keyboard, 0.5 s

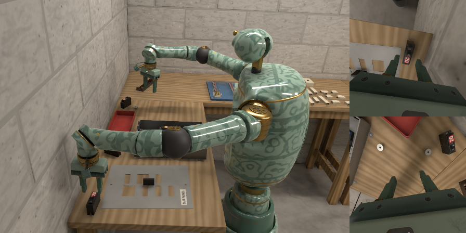R -112 646 1536, -1 100 0, -74 -1 67, 62. L -257 715 784, 0 100 0, -100 0 7, 43. Base. Camera 1661, 2 47 88, 100 -4 0

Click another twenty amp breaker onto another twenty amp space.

L> f46 w1
